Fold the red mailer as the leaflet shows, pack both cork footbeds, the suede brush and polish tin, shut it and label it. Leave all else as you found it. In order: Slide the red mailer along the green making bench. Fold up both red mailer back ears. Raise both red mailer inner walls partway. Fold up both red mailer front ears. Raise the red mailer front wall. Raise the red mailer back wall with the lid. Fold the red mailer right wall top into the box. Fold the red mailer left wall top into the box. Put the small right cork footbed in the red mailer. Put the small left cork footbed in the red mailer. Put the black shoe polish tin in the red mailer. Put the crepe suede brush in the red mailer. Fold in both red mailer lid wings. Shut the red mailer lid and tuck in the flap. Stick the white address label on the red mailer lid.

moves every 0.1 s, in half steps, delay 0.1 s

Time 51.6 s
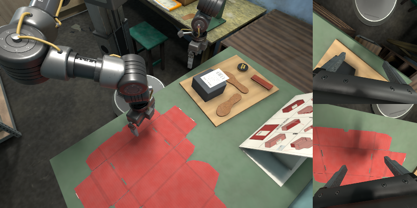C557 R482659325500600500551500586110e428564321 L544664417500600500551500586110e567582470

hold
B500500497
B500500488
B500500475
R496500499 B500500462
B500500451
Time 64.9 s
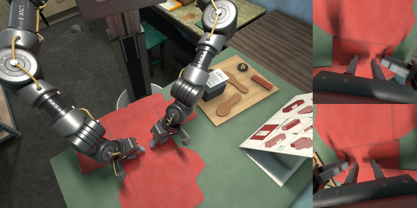C557 R475678301540589521421545460038e410580324 L492678310459589479421454459036e546582370

R453434474480500536500 L546434522518500464500
R436446468480500536500 L563442536520500462500
R447468475486500527500 L554464531515500471500
R471484485493500515500 L531482517509500484500
L511498506
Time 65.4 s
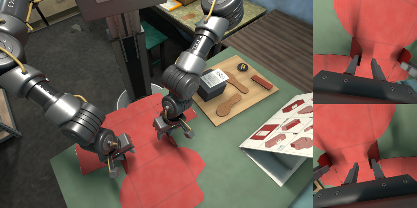C557 R464667296517598508412519455038e410565321 L503667315483598491413480455037e544567366

L504500501502500498500
R500500500
hold
L500498500
hold
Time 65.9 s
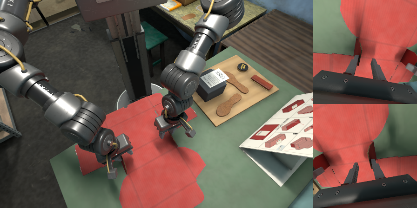C557 R464667295515599508412517455038e410565321 L503667315484598492412482455037e544567366

hold
R471488529498500502524 L493488542502500498525
R437480556499500504500 L490478585501500496500
R401488552497500505500 L513488609503500493500
R389508525497500505500 L542508604503500493500
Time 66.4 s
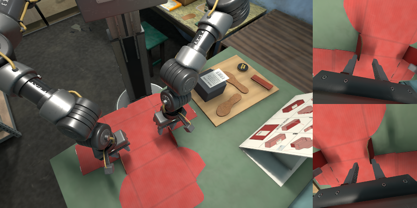C557 R457665301513599507412515455053e398562320 L503664325486599493412484455059e552563368

R382528500497500507500 L567528596503500495500
R384536487499500506500e424504509 L576534590503500495500e579508537
R384536486499500506500 L580538590505500495500e574512538
R386536487499500504500 L574538587505500493500e565512537
R397550489497500505500 L567552580e553526536
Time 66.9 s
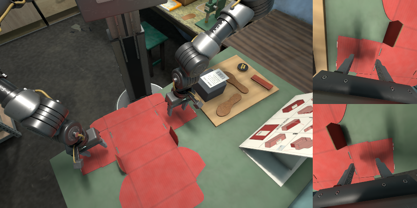C557 R429671301509599505411510455062e379563323 L520671347491599495412490454062e571566376

R417564490497500505500 L554564564503502495500e533540529
R454560494 L532560535
R487546498 L510544510502500498500
R511524504 L493522493
R514510508 L485510493
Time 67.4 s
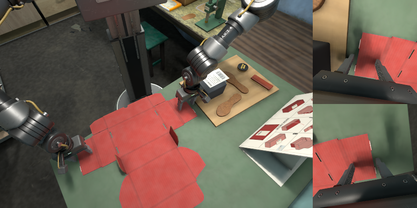C557 R415684300507600504411507455062e376570325 L528683358494600497411493455062e574573380

R516506509500500500500 L482504491
R516506509 L480504489
R515504507 L486504492
R513502506 L491500493
R511496504 L491496493
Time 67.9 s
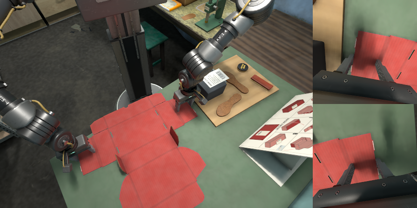C557 R417684301504600502411505455064e378571325 L526684357496600498411495454064e572574378

R509490505 L491488493
R511478504503500493500 L491478493495500507500
R511468506506500489481 L489466494494500511480
R513458506511500480500 L487458494489500520500
R515452506514500473460 L485452493486500527460
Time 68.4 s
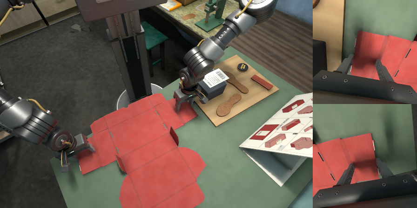C557 R416680301507600504411508455060e373567325 L527680357493600496411492454056e576571381

R524456510520498462460 L480454489480500538463
R528466511523498455500 L473462486477502545500
R533484515526498453500 L469478483476502549500
R531500513525498455500 L469494483477500545500
R537502516522498462500 L464496478480500540500
